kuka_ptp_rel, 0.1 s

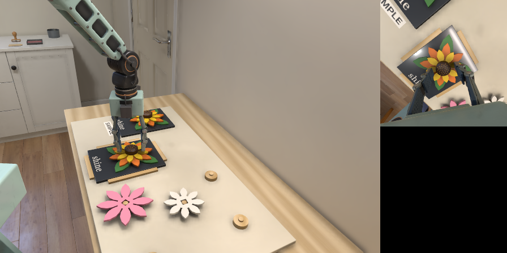R joints -78 46 -17 97 19 39 134, 256 474 67, 2 1 -100, 99 12 2, 64. Torso joints 395. Base. Camera 420 -256 574, 3 86 -50, 100 0 6

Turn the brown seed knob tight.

PTP_REL {A1 -0.25, A2 -2.29, A3 -0.18, A4 1.95, A5 0.02, A6 -1.18, A7 -0.31}
GRIP(76.2)
